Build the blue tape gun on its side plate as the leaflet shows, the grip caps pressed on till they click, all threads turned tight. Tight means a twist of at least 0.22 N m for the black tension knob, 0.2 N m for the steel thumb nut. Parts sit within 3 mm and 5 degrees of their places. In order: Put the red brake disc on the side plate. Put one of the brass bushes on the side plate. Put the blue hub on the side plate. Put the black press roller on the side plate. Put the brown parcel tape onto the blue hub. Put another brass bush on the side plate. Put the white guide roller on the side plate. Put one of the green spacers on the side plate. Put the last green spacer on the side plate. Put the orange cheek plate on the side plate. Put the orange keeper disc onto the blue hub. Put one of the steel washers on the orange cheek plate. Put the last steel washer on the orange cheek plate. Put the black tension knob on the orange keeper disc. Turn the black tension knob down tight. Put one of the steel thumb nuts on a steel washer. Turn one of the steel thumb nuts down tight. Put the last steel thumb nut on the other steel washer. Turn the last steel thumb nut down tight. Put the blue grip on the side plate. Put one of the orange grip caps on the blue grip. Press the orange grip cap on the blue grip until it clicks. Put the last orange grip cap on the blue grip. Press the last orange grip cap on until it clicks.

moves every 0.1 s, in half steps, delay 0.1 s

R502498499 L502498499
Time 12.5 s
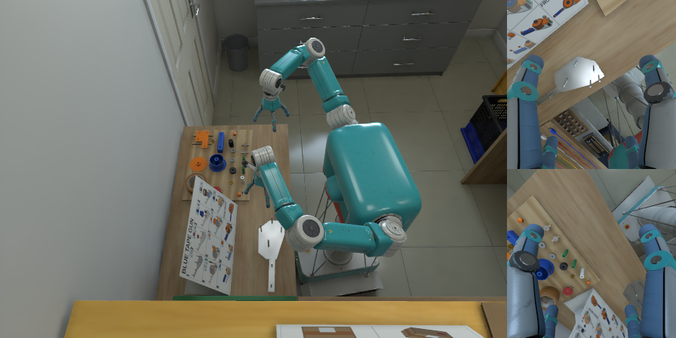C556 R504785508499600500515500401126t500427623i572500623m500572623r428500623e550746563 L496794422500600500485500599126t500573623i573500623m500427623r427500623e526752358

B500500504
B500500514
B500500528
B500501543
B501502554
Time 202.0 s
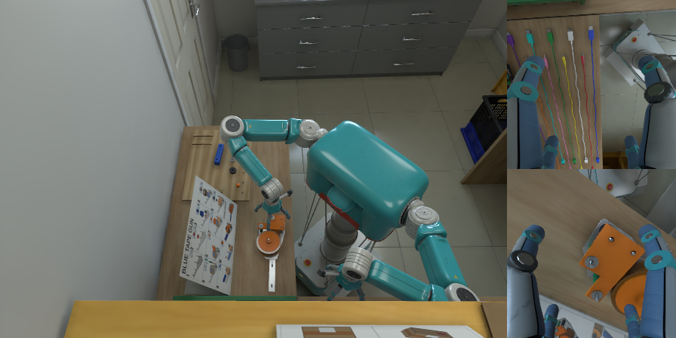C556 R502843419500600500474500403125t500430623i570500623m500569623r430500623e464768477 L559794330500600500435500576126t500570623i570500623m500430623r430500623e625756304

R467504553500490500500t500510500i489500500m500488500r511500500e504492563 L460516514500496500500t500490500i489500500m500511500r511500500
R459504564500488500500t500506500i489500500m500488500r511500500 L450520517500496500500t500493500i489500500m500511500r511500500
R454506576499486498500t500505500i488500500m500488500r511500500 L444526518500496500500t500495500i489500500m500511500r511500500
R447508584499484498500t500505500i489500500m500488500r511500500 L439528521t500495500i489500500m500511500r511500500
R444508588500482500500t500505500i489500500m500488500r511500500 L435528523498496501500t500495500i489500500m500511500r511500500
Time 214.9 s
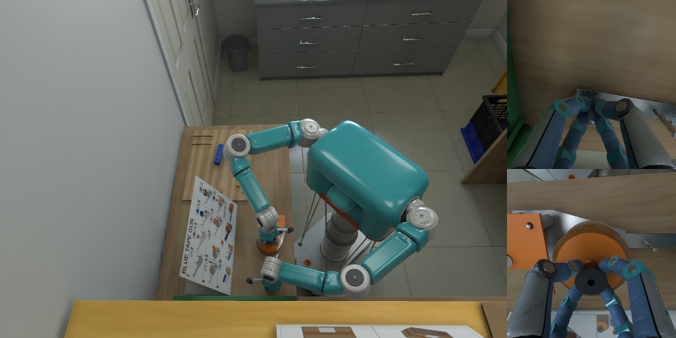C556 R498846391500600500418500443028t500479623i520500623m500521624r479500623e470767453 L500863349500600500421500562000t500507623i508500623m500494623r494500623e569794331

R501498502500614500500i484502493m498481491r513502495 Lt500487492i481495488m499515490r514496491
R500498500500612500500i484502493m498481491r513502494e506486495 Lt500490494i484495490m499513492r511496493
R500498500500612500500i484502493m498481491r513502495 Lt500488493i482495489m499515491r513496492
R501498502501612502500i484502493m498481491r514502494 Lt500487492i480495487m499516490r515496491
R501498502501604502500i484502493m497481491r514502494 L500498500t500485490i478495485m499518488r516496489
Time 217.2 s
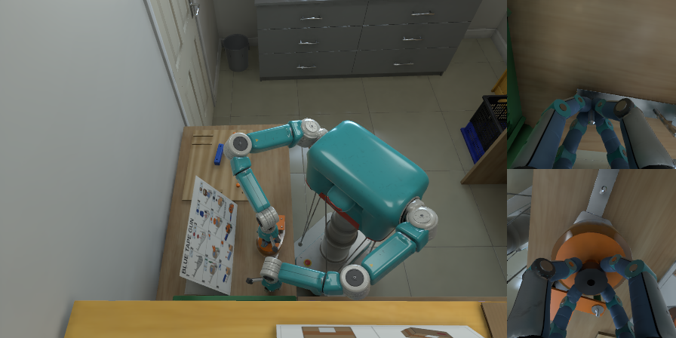C556 R497847391500600500407500538034t500476624i524500624m500523624r476500623e471764452 L500863349500600500421500562001t500508623i508500623m500494623r494500623e569794331

R503498501499380498500t500496499i504500499r497500500 Lt500486492i481495488m498516490r516496490
R500498500500380500500t500498500e496512502 Lt500489494i485495491m498512493r512496493
R500496500500380500500i501500500m500501500 Lt500489493i484495490m498513492r513496492
R501498502499380498500e498508501 Lt500487493i482495489m498515491r515496491
R501498502499382498500 Lt500486491i480495487m498517489r516496489
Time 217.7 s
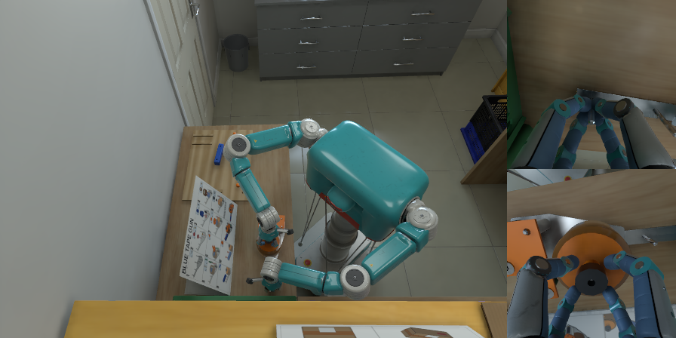C556 R498846391500600500425500434042t500472623i528500623m500528623r473500623e470767453 L500863349500600500421500562001t500508623i508500623m500494623r494500623e569794331

R503498501500382500500 Lt500487493i482495489m498515491r515496491
R503498501500380500500e498506501 Lt500489493i484495490m498513492r513496492
R501498502502380499500 Lt500490494i485495491m498512493r512496493
R500496500500380500500 Lt500488492i483495489m498514491r514496491
R500498500499382498500 Lt500489494i485495491m498512493r512496493
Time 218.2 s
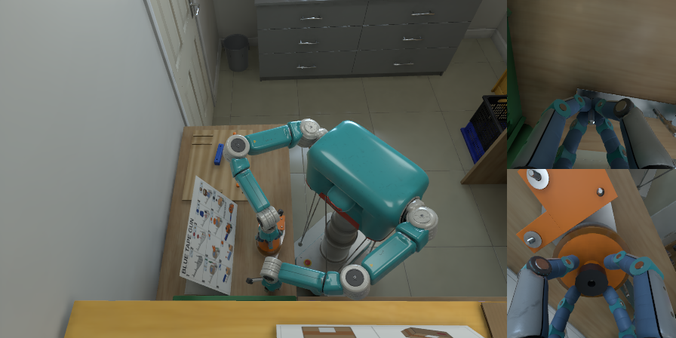C556 R498847392500600500526501404042t500472623i528500623m500528623r473500623e469769453 L500863349500600500421500562001t500508623i508500623m500494623r494500623e569794331

R501498502499382498500e497506504 Lt500489493i484495490m498513492r513496492
R503498501500382500500 Lt500490494i485495491m498512493r512496493
R503496501500380500500 Lt500489493i484495490m498513492r513496492
R501498502502380499500e498508501 Lt500489494i485495491m498512493r512496493
R500498500500382500500 Lt500489493i484495490m498513492r513496492
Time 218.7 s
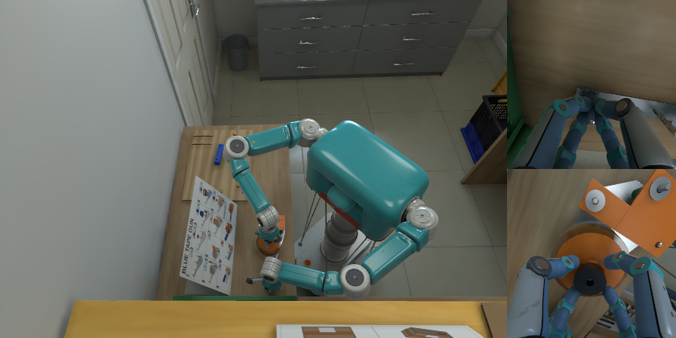C556 R498847392500600500598500481042t500472623i528500623m500528623r473500623e468772454 L500863349500600500421500562001t500508623i508500623m500494623r494500623e569793332

R502498499499382498500e500502500 Lt500487493i482495489m498515491r515496491
R501496502499380498500 Lt500486491i480495487m498516489r517496489
R501496502500380500500 Lt500485491i479495487m498517489r517496489
R501498502500380500500 Li480495487m498517489r517496489
R503498501499380498500e500502500 Lt500490494i485495491m498512493r512496493
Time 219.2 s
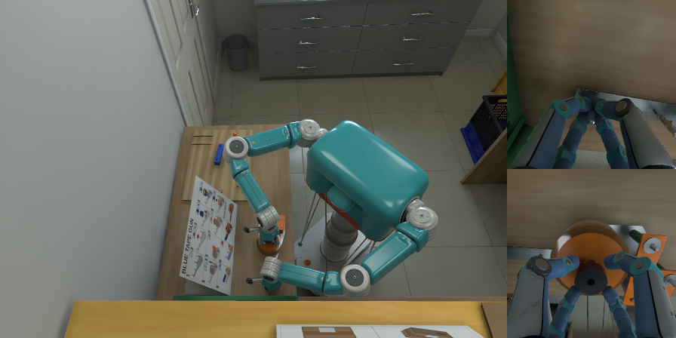C556 R498847392500600500561500580042t500473623i528500623m500528623r473500623e468773454 L500863349500600500421500562000t500508623i508500623m500494623r494500623e569794331

R500496500499382498500 Li485495491m498512493r512496493
R500496500500382500500 Lt500489493i484495490m498513492r513496492
R501498502500410500500 Lt500487492i482495488m498515491r515496490
R503498501500458500500 Lt500489494i485495491m498512493r512496493
Lt500488493i483495490m498514492r514496492
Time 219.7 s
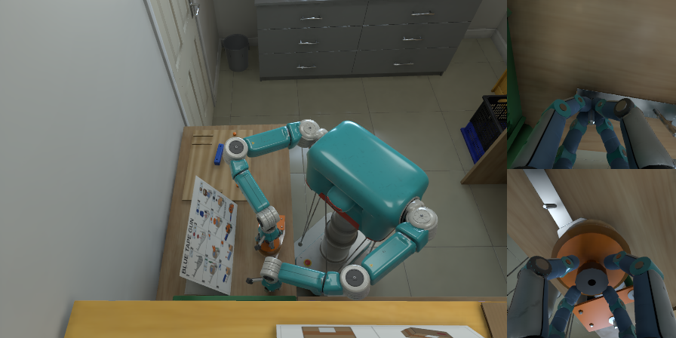C556 R498847392500600500471500596042t500473623i528500623m500528623r473500623e468775455 L500863349500600500421500562000t500508623i508500623m500494623r494500623e569794331

Lt500489494i485495491m498512493r512496493
Rt500501500m500499500r501500500 Li485495491m498512493r512496493
R501498502500502500500t500505500i495500500m500495500r505500500 Lt500489493i484495490m498513492r513496492
R501498502500506500500t500505500 Li484495490m498513492r513496492
R501498502500514500500t500505500i495500500m500494500r505500500 Lt500489494i485495491m498512493r512496492
R501498502500526500500t500505500i495500500m500494500r506500500 Li485495491m498512493r512496492
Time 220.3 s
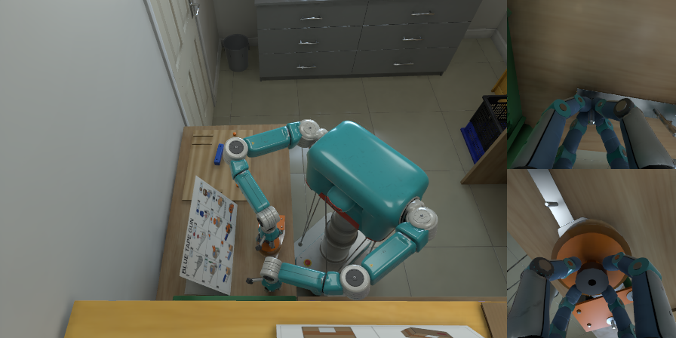C556 R498847392500600500471500596035t500476623i525500623m500525623r476500623e468775455 L500863349500600500421500562001t500508623i508500623m500494623r494500623e569794331

R501498502500554500500t500501500i495500500m500494500r506500500e503492496 Lt500489493i484495490m498513492r513496492
R501498502500588500500i500500499m500499500r506500500 Lt500489494i485495491m498512493r512496493
R501498502501610502500t500505497i494500497m500494497r506500497 Li485495491m498512493r512496493
R500498500501618502500t500511496i488500495m500488494r511500494 Li485495491m498512493r512496493
R500498500499618503500t500513495i484500494m500485493r515500492e503492496 Li485495491m498512493r512496493
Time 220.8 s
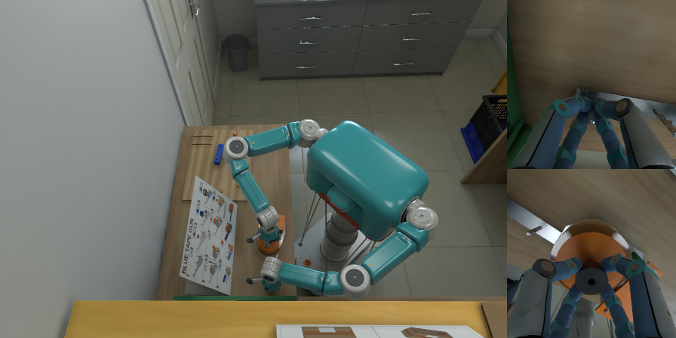C556 R498847392500600500532500595031t500477624i523500623m500521624r480500624e468774454 L500863349500600500421500562001t500508623i508500623m500494623r494500623e569794331

R501496502499618503500t500514495i483500493m500484493r517500492 Lt500488493i483495490m498514492r514496492
R501496502500618500500t500509496i489500495m500489495r511500495 Lt500487491i481495488m498516490r516496490
R501496502500618500500t500510496i488500495r512500495e503494496 Lt500489494i485495491m498512493r512496493
R501496502501618502500t500511495i486499494m500487494r514499493 Lt500488493i483495490m498514492r514496492
R501496502501618502500t500512494i485499493m500485493r516499492 Lt500489494i485495491m498512493r512496493
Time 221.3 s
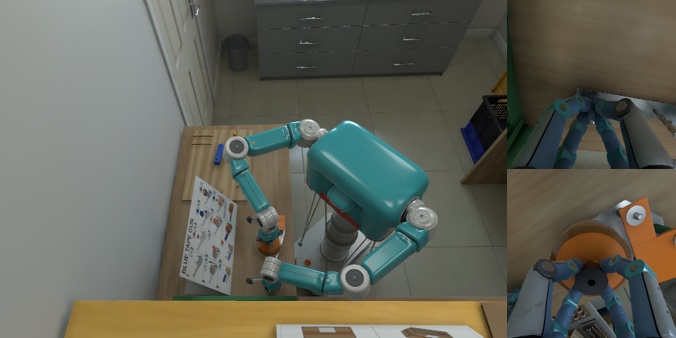C556 R498847391500600500599500515028t500478623i522500623m500520623r480500623e468772454 L500863349500600500421500562000t500508623i508500623m500494623r494500623e569794331

R502496504500618500500t500513494i484499493m500484493r517499492e502492499 Lt500488493i484495490m498513492r513496492
R502496504500618500500i484499493r516499492 Lt500487492i482495489m497515491r515496491
R502496504501616502500i484499493r516499492 Lt500486491i481495487m497516489r517496489
R502496504501616502500i484499493r516499492e502492499 Lt500485491i480495487m497517489r517496489
R501496502501618502500 Li480495487m497517489r517496489
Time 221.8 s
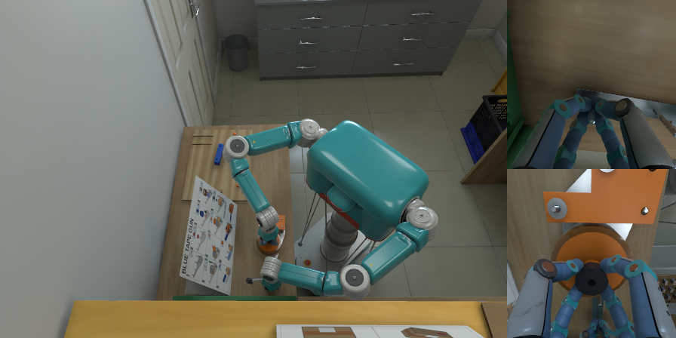C556 R498847391500600500559500419028t500479623i522500623m500520623r480500623e469771454 L500863349500600500421500562000t500508623i508500623m500494623r494500623e569793332

R503496501500618500500 Li480495487m497517490r517496489
R503496501500616500500e504488495 Lt500485490i480495487m497517489r517496489
R503496501501616502500 Li480495487m497517489r517496489
R503496501501618502500 Li480495487m497517489r517496489
R501496502501618502500 Li480495487m497517489r517496489
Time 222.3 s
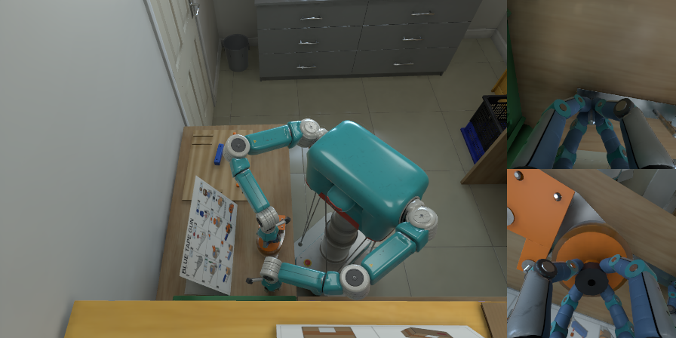C556 R498847391500600500455500410028t500479623i522500623m500520623r480500623e469768453 L500863349500600500421500562000t500508623i508500623m500494623r494500623e569794331

R501496502501618502500i484499493r516499492e504486498 Lt500487492i483495489m497514491r515496491
R501496502499618503500i484499493r516499492 Lt500490494i486495491m497511493r512496493
R501496502499618503500i484499493r516499492 Lt500489493i485495491m497513492r513496492
R501496502500616500500i484499493r516499492 Lt500489494i485495492m497512493r512496493
R501496502500618500500i484498493r516498492e506486495 Li485495491m497512493r512497493
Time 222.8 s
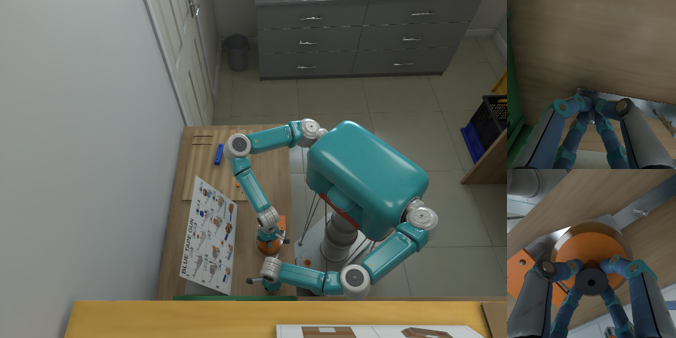C556 R498847392500600500400500498028t500479623i522500623m500520623r480500623e470766452 L500863349500600500421500562001t500508623i508500623m500494623r494500623e569794331

R501496502501618502500i484498493r516498492 Li485495491m497512493r512497493
R501496502501586502500i484498493r516498492 Li484495490m497513492r513496492
R500496500500540500500i484498493r516498492 Li485495491m497512493r512497493
Ri484498493r516498492 Li485495491m497512493r512497493
R501496502500502500500i484498493r516498492 Li485495491m497512493r512497493
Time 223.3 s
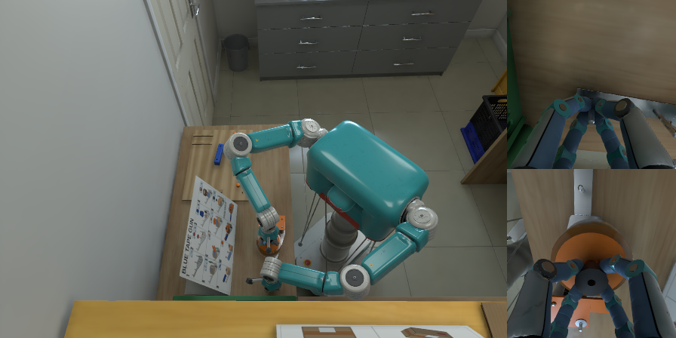C556 R498847392500600500431500572028t500479623i522500623m500520623r480500623e471763452 L500863349500600500421500562001t500508623i508500623m500494623r494500623e569794331

Ri484498493r516498492 Li485495491m497512493r512497493
Rt500512495i485498494m500485494r515498493 Li485495491m497512493r512497493
R501496502500496500500t500506498i493499497m500493497r508499497 Li485495491m497512493r512497493
R501496502500490500500t500499500i500500501m500501500r499500500 Li485495491m497512493r512497493
R503496501500460500500t500498500i502500500m500502500r498500500 Li485495491m497512493r512497493
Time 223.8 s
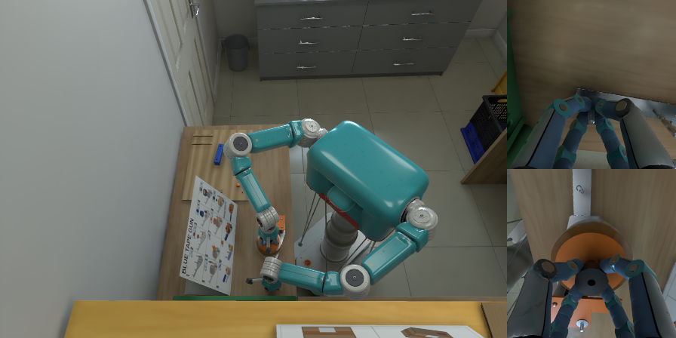C556 R498847392500600500431500572028t500478623i522500623m500520623r480500623e471763452 L500863349500600500421500562001t500508623i508500623m500494623r494500623e569794331

R503496501500416500500t500497500i503500500m500503500r497500500 Li485495491m497512493r512497493
R503498501500388500500t500497500i503500500m500503500r497500500e496510502 Li485495491m497512493r512497493
R501498502499382498500t500496500i504500500m500505500r495500500 Li485495491m497512493r512497493
R503498501501380497500i504500500e496508505 Li485495491m497512493r512497493
R500498500500380500500i501500500 Li485495491m497512493r512497493
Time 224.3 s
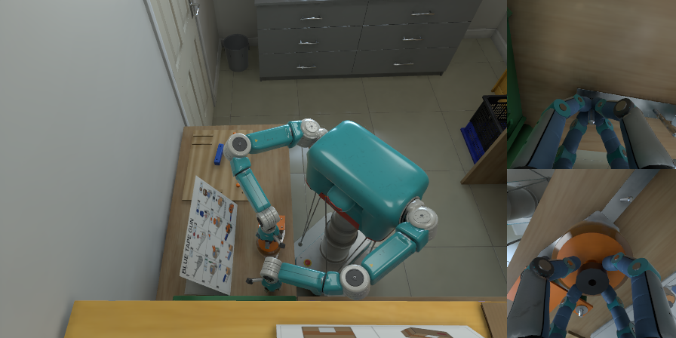C556 R498847392500600500400500505037t500474624i526500623m500525623r476500623e470766453 L500863349500600500421500562001t500508623i508500623m500494623r494500623e569794331

R502496499500380500500 Li485495491m497512493r512497493
R501498502499382498500e497506504 Li485495491m497512493r512497493
R501498502499382498500 Li485495491m497512493r512497493
R501496502500382500500 Lt500488493i484495490m497513492r513497492
R503496501500380500500 Lt500489494i485495491m497512493r512497493
